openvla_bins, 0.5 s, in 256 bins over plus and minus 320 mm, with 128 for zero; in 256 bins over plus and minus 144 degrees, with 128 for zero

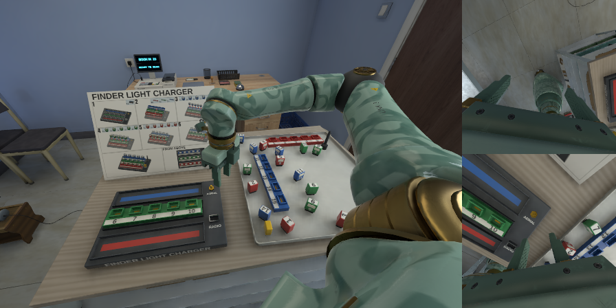R -25 67 517, -2 79 62, 51 -52 68, 41. L -474 271 42, 0 78 62, 44 -56 70, 110. Base. Head -44 39. Camera 470, 0 -78 -62

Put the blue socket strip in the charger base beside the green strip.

175 120 146 129 108 112 93 128 128 128 128 128 128 255 128 128 128 128 128
